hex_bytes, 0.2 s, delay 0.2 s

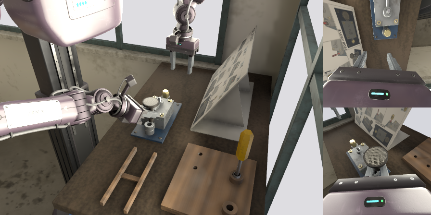R -34 540 696, 67 56 48, 58 0 -81, 15. L 74 484 899, 0 100 0, -87 0 49, 60. Base. Camera 1463, 0 60 80, 100 0 0

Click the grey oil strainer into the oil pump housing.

7D67FB81C800800800FFF80080080080080080074F800800800
